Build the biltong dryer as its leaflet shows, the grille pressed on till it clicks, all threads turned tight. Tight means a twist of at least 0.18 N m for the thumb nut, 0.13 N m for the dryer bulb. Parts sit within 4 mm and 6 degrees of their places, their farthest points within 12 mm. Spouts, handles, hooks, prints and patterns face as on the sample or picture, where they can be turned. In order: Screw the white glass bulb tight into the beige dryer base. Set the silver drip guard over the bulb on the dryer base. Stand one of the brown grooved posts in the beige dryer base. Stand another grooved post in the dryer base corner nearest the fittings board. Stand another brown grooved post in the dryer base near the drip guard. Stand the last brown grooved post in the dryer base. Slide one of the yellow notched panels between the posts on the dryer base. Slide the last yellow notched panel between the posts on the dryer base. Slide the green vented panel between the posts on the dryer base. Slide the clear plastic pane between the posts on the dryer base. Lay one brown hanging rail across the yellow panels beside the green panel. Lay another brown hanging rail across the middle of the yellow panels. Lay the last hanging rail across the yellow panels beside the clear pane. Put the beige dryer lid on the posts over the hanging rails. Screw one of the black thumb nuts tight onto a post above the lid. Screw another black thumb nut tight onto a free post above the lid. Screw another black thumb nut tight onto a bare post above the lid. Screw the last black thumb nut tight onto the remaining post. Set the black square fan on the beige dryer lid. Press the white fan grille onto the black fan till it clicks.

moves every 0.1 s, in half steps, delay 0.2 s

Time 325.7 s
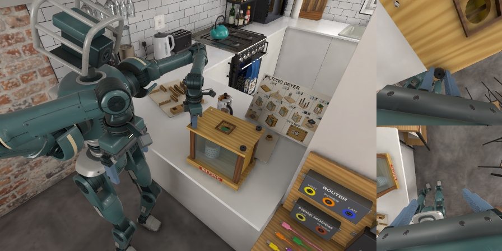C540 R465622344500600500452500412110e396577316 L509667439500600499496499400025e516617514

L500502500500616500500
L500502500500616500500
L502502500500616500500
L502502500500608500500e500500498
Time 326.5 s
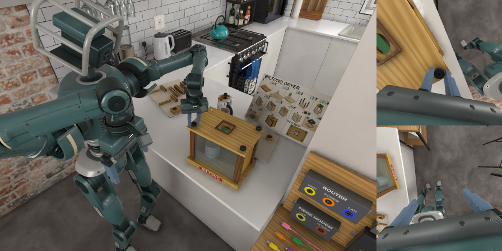C540 R465622344500600500452500412110e396578316 L509667439499600499400499492025e516618514

L500502502500500500510
L500500500500500500509
L502500500
hold
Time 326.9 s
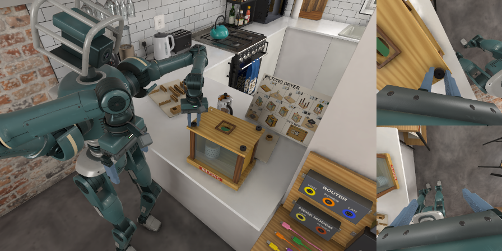C540 R465622344500600500452500412110e396578316 L509668439499600500400499493034e516618514

L500500500500492500500
L500500500500454500500
L500500500500414500500
L500500500500394500500
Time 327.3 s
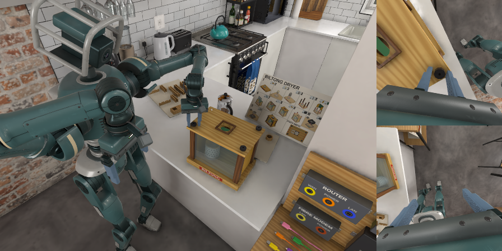C540 R465622344500600500452500412110e396578316 L509667439499600499401499487034e516618514

L500500500502388500500e500492500
L500500500502388500500
L500500500500388500500
L500500500500388500500
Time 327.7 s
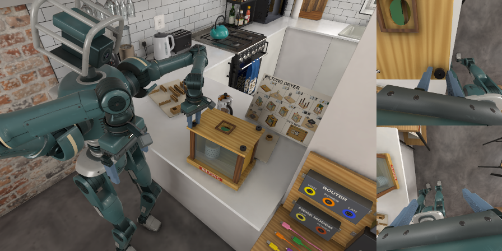C540 R465622344500600500452500412110e396578316 L509667439500600500437500422034e516617514

L500500500500388500500e498490500
L500500500500388500500
L500500500500388500500
L500500500500388500500
